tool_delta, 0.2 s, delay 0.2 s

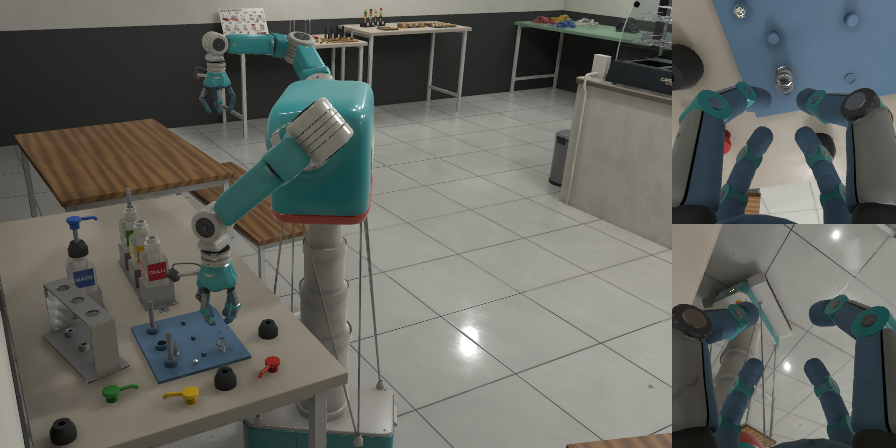R -378 528 2191, 1 100 0, 96 -1 28, 49, tips 0 -31 123, 31 0 123, 0 31 123, -31 0 123. L -229 731 1216, 0 100 -1, -88 1 47, 28, tips 0 21 123, 21 0 123, 0 -21 123, -21 0 123. Base. Camera 825, 1 39 92, 100 -2 0

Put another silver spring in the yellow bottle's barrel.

R500500500500500500499t500500500i500500500m500499500r501500500 L500498504500500500500t500499500i499500500m500501500r501500500 B500500500
